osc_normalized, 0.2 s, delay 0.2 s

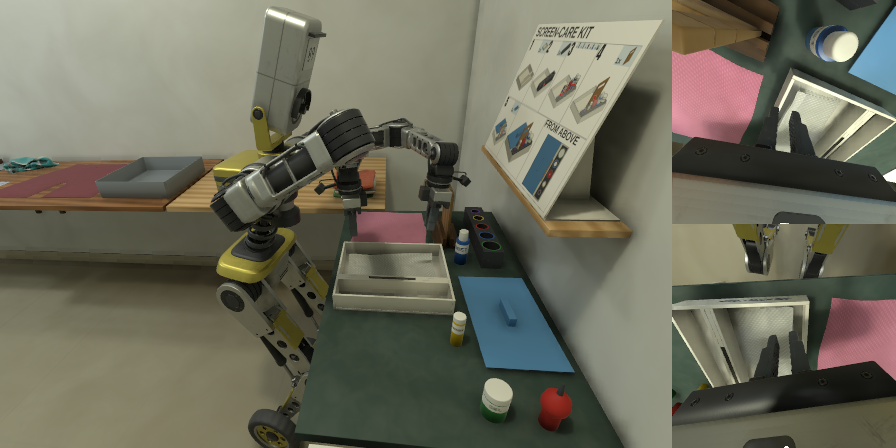R 234 36 114, 7 -5 -100, -37 93 -7, 15. L 441 120 115, -10 -11 -99, 37 -93 6, 16. Base. Camera 499 -783 619, -32 81 -49, 94 33 -6

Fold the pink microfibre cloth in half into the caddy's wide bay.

[0.023, 0.032, -0.008, 0.026, -0.007, 0.218, 0.72, -0.083, 0.187, -0.006, 0.015, 0.014, 0.219, 0.70, 0.000, 0.000, 0.000]
